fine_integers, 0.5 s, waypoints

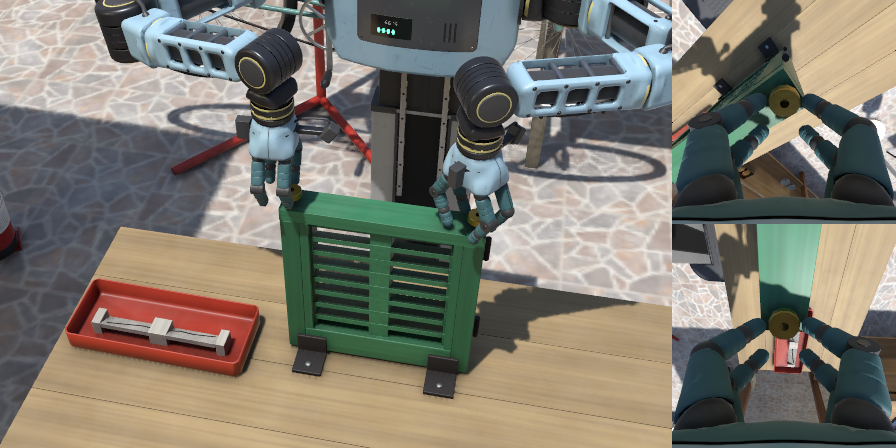R 432 -152 1105, 0 0 -100, 100 6 0, 33, tips 18 -25 131, 19 25 131, -19 24 131, -19 -24 131. L 444 129 1104, 0 0 -100, 58 82 0, 33, tips 19 24 131, 19 -24 131, -19 -24 131, -19 24 131. Base. Camera 1379 158 1987, -70 -17 -69, -22 98 -2
43164,-15161,110506,-21500,-22887,33,3328,1814,-2469,13061,1857,2478,13074,-1857,2428,13090,-1857,-2432,13124,44404,12923,110417,-9543,-29924,45,3254,1864,2450,13087,1857,-2424,13085,-1857,-2406,13096,-1857,2417,13097,0,0,0

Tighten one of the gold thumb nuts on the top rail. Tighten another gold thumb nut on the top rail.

44401,-14588,110512,-11898,-29109,-23,3311,1813,-2442,13054,1857,2496,13072,-1857,2448,13091,-1857,-2452,13131,44835,14149,110381,1562,-31366,49,3226,1864,2455,13083,1857,-2403,13085,-1857,-2440,13103,-1857,2362,13051,2,0,2
